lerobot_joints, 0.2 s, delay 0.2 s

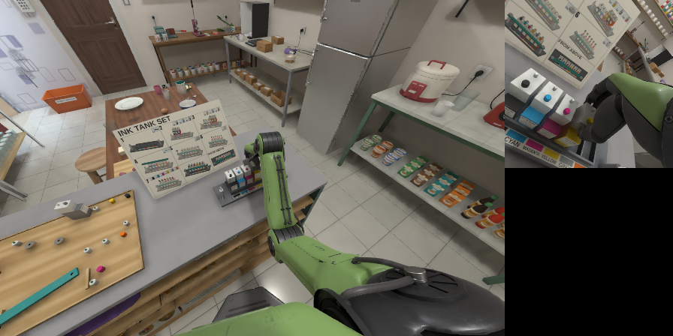R joints 29 -4 103 -93 -16, 598 -125 106, 5 -10 -99, 97 26 2, 36, tips 15 22 124, 24 73 125, 6 73 125, -10 43 56. Torso joints 730. Base. Camera 127 -17 623, 65 -14 -75, -21 -98 0
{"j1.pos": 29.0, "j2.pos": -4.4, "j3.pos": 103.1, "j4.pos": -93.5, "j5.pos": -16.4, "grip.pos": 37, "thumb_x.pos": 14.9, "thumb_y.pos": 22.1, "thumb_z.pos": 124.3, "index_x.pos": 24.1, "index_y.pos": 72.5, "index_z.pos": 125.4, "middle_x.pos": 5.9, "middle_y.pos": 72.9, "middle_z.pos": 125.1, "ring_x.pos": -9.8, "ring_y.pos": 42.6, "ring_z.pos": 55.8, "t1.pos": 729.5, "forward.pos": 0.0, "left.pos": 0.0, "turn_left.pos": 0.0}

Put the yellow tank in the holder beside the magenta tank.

{"j1.pos": 27.7, "j2.pos": -4.3, "j3.pos": 102.2, "j4.pos": -91.5, "j5.pos": -16.9, "grip.pos": 41, "thumb_x.pos": 15.2, "thumb_y.pos": 19.5, "thumb_z.pos": 124.3, "index_x.pos": 24.0, "index_y.pos": 74.8, "index_z.pos": 125.2, "middle_x.pos": 6.1, "middle_y.pos": 75.1, "middle_z.pos": 124.9, "ring_x.pos": -9.8, "ring_y.pos": 42.4, "ring_z.pos": 56.2, "t1.pos": 729.6, "forward.pos": 0.0, "left.pos": 0.0, "turn_left.pos": 0.0}
